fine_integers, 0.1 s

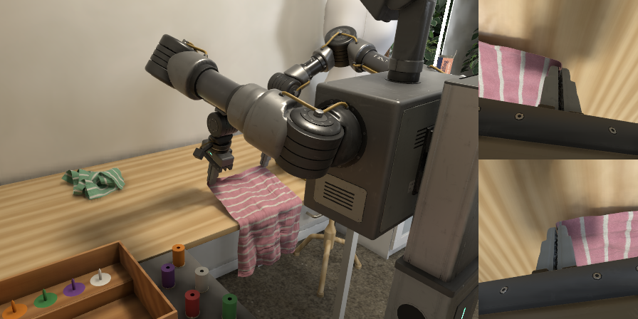R 558 -131 845, 27 -1 -96, -96 6 -28, 2. L 556 100 846, 27 -1 -96, 96 -6 27, 3. Base. Camera -348 790 1392, 69 -61 -39, -65 -76 4
55803,-13087,84547,-20142,21337,-2977,181,55599,10040,84596,21349,20097,2800,290,0,0,0

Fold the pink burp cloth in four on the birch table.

59582,-13367,84008,-19829,21018,-3454,0,59367,9768,84054,20957,19735,3372,521,-8,0,-1
